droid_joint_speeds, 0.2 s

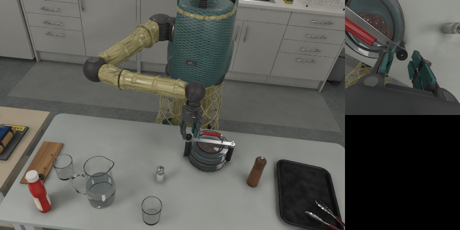R joints 86 22 95 110 87 95 57, 625 94 163, 1 0 -100, 50 -87 0, 42. Torso joints 565. Base. Camera 1578 203 1071, -75 -15 -65, -26 96 7

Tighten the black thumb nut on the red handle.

[0.05, 0.01, -0.04, 0.01, 0.04, -0.05, -1.89, 0.63, -0.006, 0.000, 0.000, 0.00]
